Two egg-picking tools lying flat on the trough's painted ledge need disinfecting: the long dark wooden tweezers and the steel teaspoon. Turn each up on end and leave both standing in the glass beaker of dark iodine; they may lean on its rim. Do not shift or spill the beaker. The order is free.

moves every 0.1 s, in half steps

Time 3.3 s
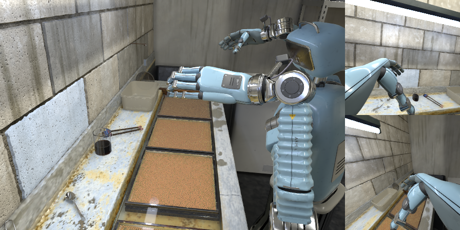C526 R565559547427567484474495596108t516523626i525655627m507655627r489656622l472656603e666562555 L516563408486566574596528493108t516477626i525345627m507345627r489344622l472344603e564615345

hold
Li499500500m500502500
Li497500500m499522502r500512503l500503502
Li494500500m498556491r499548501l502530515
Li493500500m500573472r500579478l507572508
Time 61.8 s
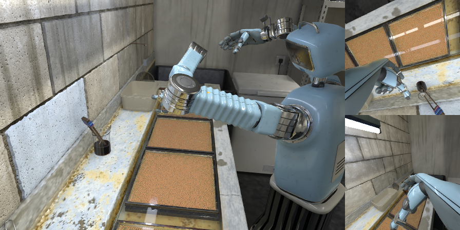C526 R565559547428567484474495596108t516523626i525655627m507655627r489656622l472656603e665563555 L486605485405523478482404478024t517445628i516376627m507432581r490437571l479439563e506571421

hold
hold
hold
hold
hold
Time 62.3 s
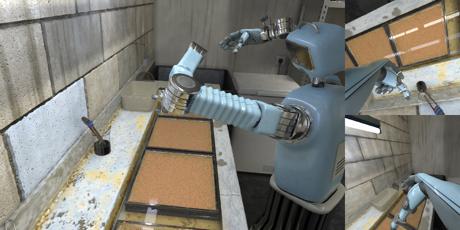C526 R565559547428567484474495596108t516523626i525655627m507655627r489656622l472656603e665563555 L486605485405523478482404478024t517445628i516376627m507432581r490437571l479439563e506571421

done
